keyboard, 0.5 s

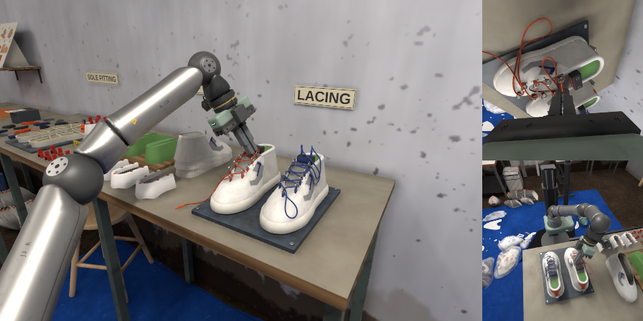R 24 237 700, 49 87 -1, 65 -36 67, 3. Base. Camera 374, 0 36 93, 100 0 0

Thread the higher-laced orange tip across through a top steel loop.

> a4 f3 w9 i4 q11 j4 x3
